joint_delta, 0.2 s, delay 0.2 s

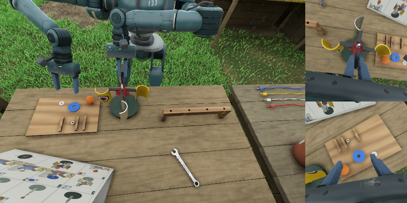R joints 117 60 -123 122 -111 65 72, 477 -264 933, 47 -4 -88, -9 -100 0, 74. L joints 111 9 -96 110 -99 89 108, 409 -28 999, 47 6 -88, 11 -99 -1, 11. Torso joints 345. Base. Camera 833 96 1462, -55 3 -84, -9 99 10

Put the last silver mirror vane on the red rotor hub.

R500500500500500500499500 L488499489505480488508489 B500500500
